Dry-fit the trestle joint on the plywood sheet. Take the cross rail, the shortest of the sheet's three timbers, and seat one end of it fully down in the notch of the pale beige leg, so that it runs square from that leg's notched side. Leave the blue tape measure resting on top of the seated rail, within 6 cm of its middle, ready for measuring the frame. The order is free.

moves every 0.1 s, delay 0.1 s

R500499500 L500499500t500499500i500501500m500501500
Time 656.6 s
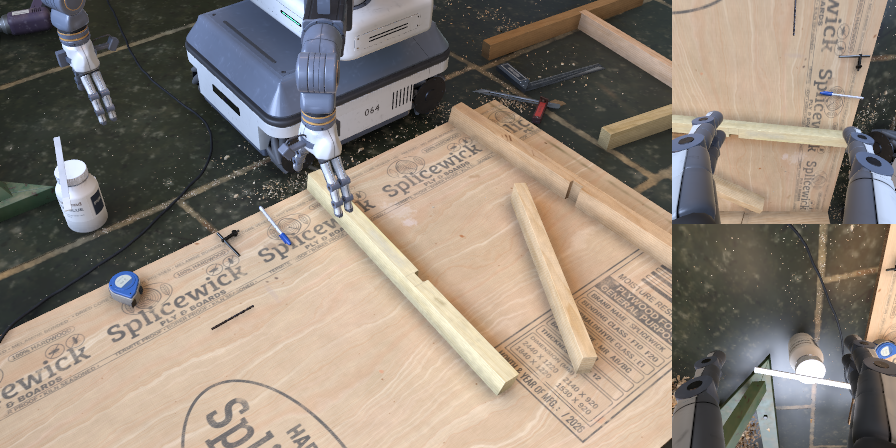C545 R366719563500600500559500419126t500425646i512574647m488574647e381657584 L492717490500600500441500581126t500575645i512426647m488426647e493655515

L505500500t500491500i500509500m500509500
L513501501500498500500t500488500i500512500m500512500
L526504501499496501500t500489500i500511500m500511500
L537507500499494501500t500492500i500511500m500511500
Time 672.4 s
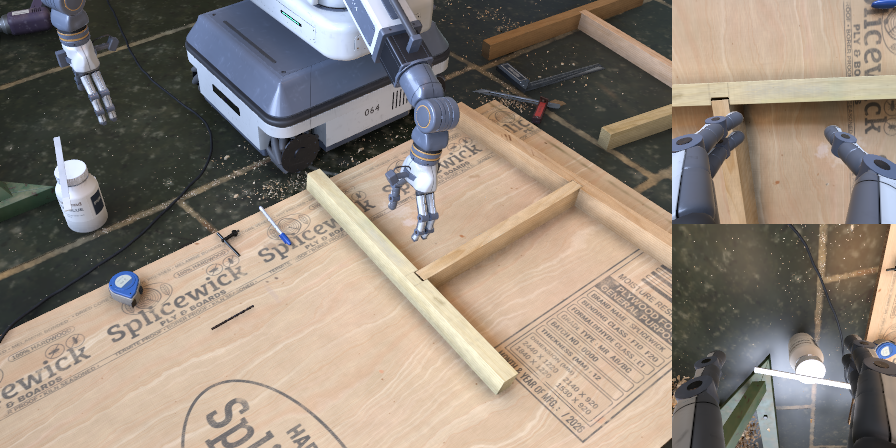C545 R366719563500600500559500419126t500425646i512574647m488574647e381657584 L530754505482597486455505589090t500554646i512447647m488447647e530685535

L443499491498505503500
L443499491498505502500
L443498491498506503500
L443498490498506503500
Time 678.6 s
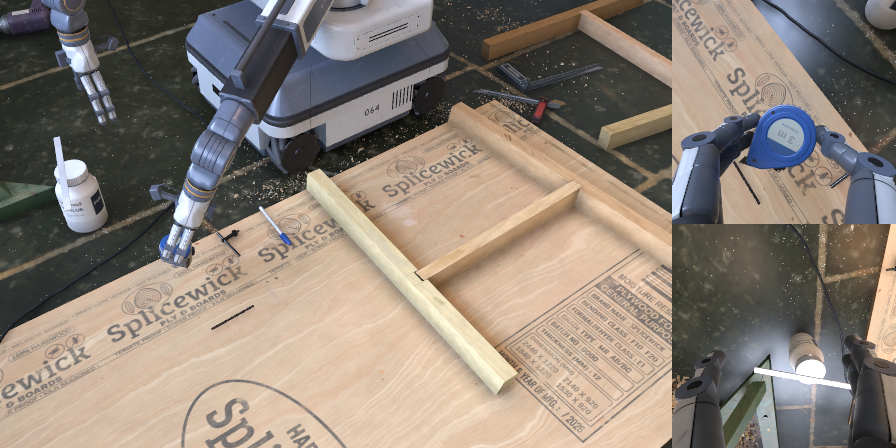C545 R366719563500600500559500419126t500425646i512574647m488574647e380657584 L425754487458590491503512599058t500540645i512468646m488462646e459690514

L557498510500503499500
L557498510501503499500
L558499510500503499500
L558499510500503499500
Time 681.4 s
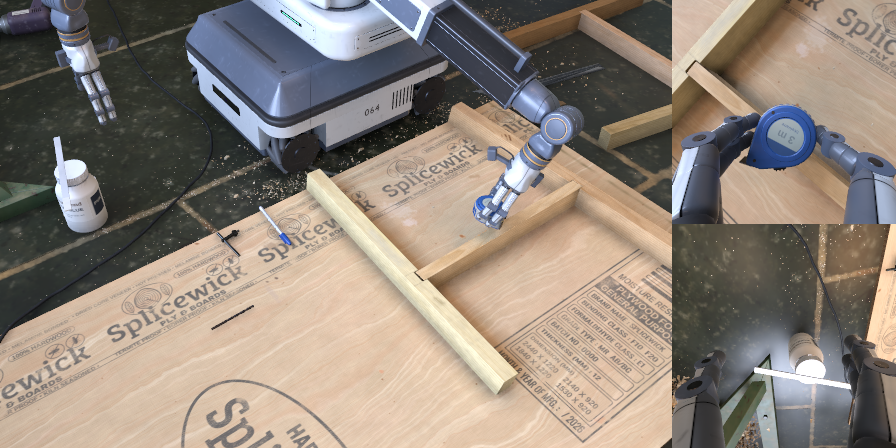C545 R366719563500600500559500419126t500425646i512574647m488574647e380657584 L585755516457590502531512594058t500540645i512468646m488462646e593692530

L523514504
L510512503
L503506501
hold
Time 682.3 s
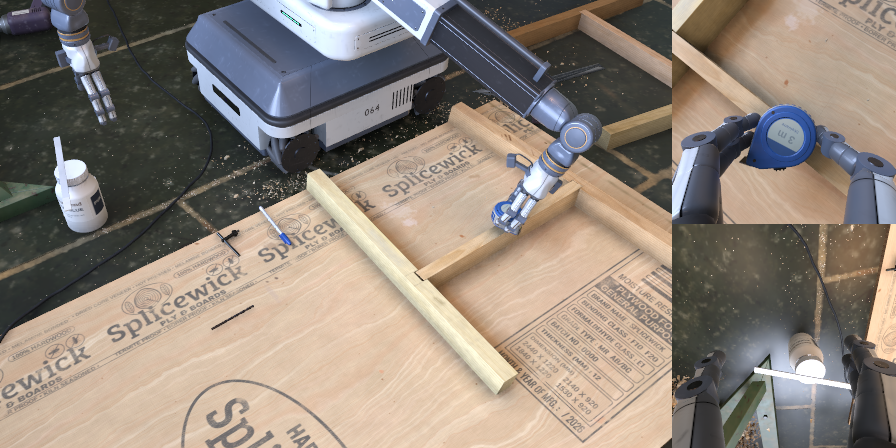C545 R366719563500600500559500419126t500425646i512574647m488574647e381657584 L591761517458591503531512594058t500540645i512468646m488462646e599696530

L500503500
L499504500
L500504500
L500504500
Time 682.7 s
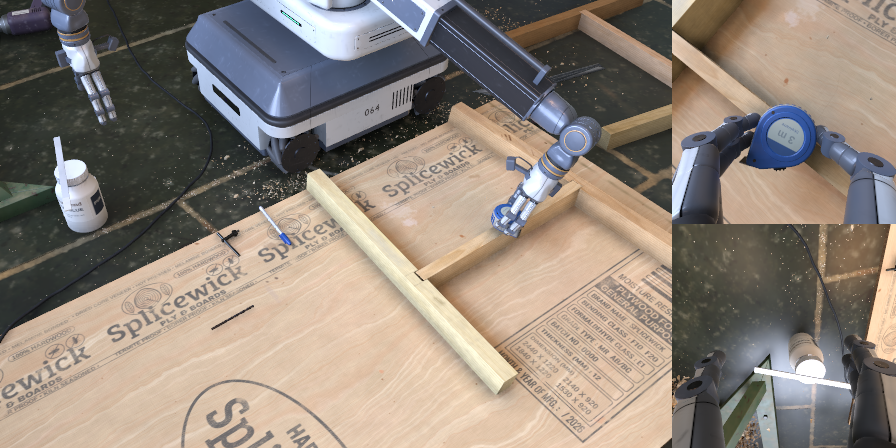C545 R366719563500600500559500419126t500425646i512574647m488574647e380657584 L591763516458591503531512594058t500540645i512468646m488462646e599699530

L500503501
L500498500
hold
hold
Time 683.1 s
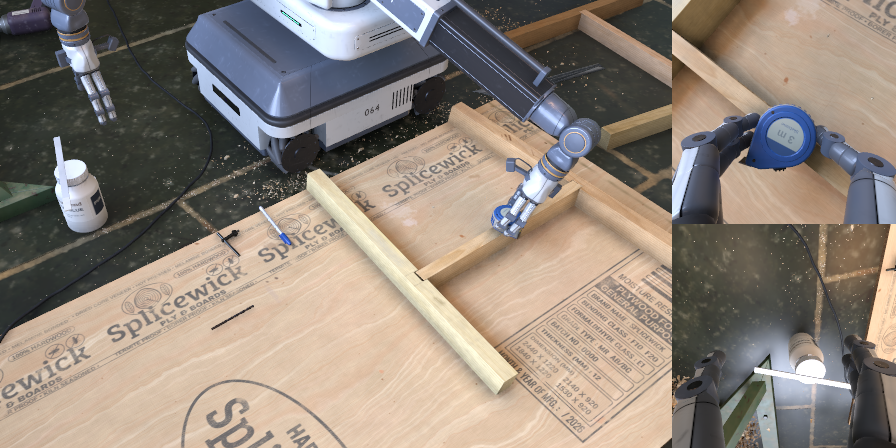C545 R366719563500600500559500419126t500425646i512574647m488574647e380657584 L591763516458591503531511594058t500540645i512467646m488462646e599699530

hold
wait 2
Lt500483497i500516497m500513498
L500498501t500494500i500505500m500504500
Lt500501500i500499500m500499500
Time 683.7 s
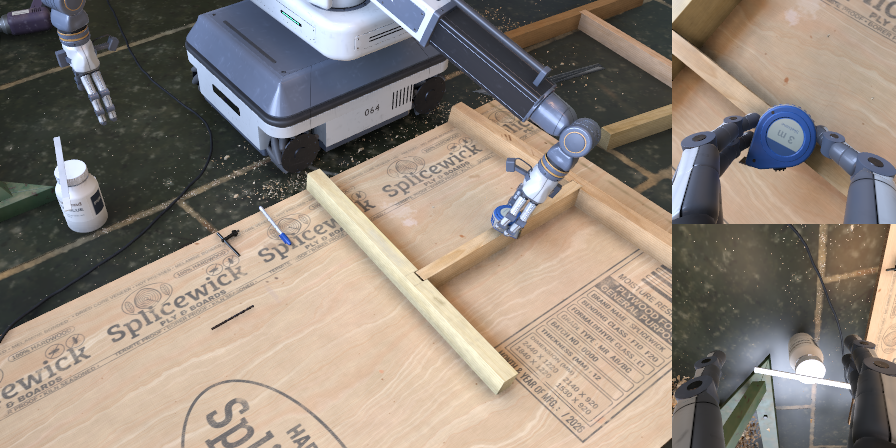C545 R366719563500600500559500419126t500425646i512574647m488574647e380657584 L591763516458591503531512594058t500540645i512467646m488462646e599699530

L500497500t500502500i500498500m500498500
L500493500t500503500i500497500m500497500
L500486500t500503500i500496500m500496500
L500478500t500511500i500485500m500489500
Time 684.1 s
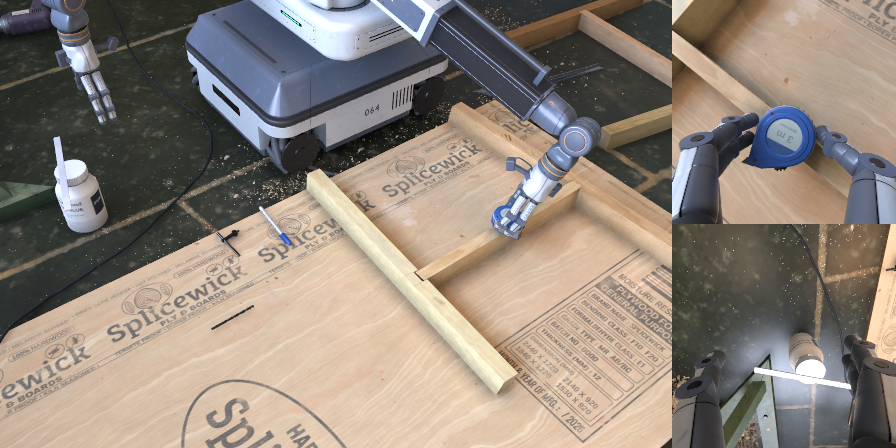C545 R366719563500600500559500419126t500425646i512574647m488574647e380657584 L591762517458591503531512594064t500543645i512465647m488460646e599698530

L500471500t500518500i500477500m500482500
L499462501i500480499m500484500
L498455503i500488499
L495451506t500503500
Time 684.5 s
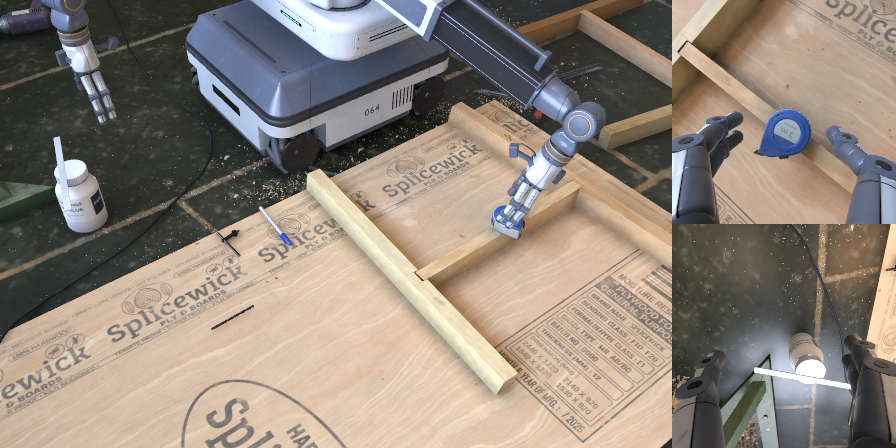C545 R366719563500600500559500419126t500425646i512574647m488574647e380657584 L591749517458591503532512594101t500560645i512443647m488442647e598685531

L491452510
L488457513
L487464515
L489473512
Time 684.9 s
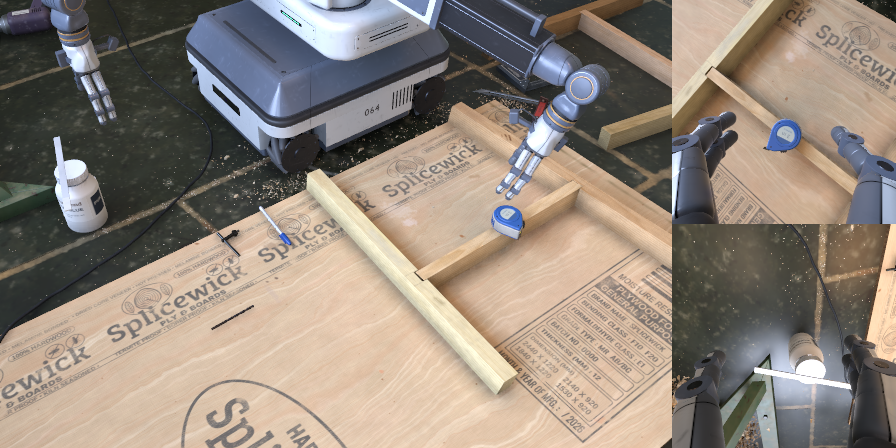C545 R366719563500600500559500419126t500425646i512574647m488574647e381657584 L588732521458591502531512594105t500562645i512440646m488440647e593670536

L492482509
L496490504
L499496502
hold
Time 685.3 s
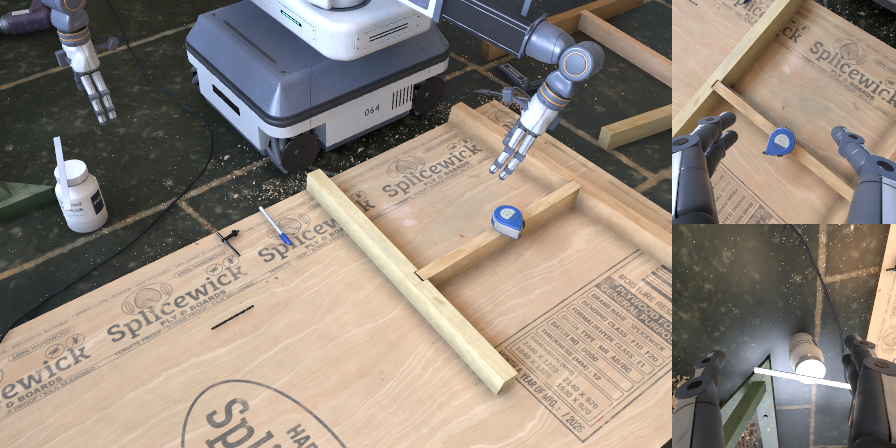C545 R366719563500600500559500419126t500425646i512574647m488574647e380657584 L585725524458591503531512594105t500562645i512440646m488440647e591666538

hold
hold
hold
hold
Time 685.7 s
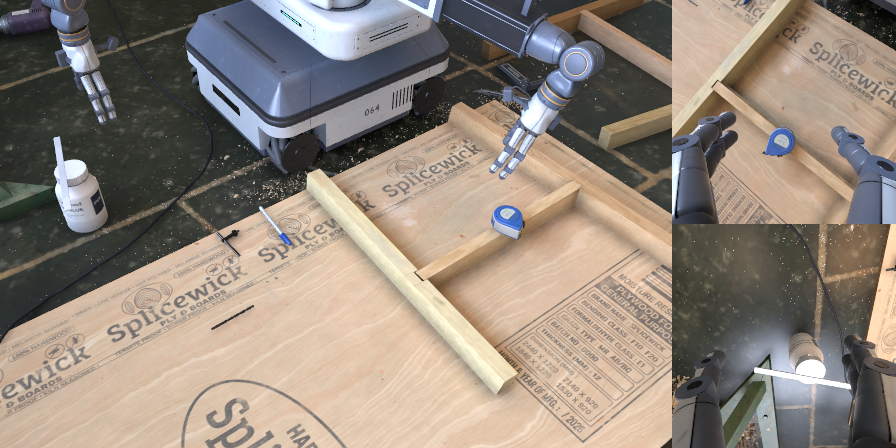C545 R366719563500600500559500419126t500425646i512574647m488574647e380657584 L585725524458591503531512594105t500562645i512440646m488440647e591666538

hold
hold
hold
hold
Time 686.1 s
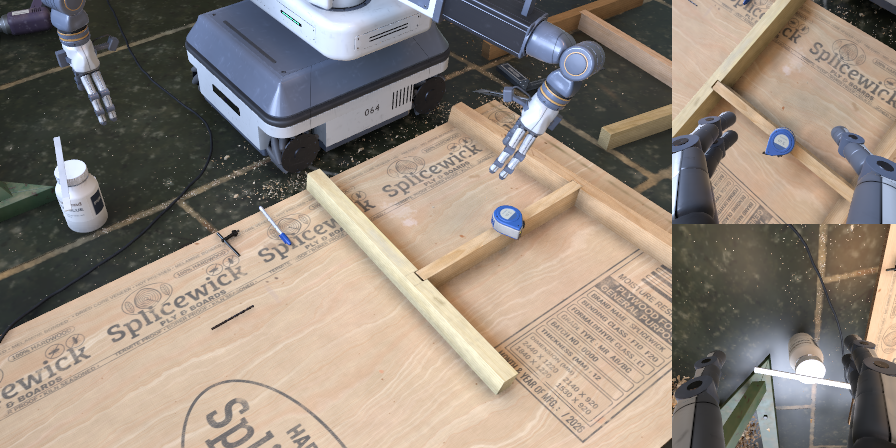C545 R366719563500600500559500419126t500425646i512574647m488574647e380657584 L585725524458591503531512594105t500562645i512440646m488440647e591666538

done
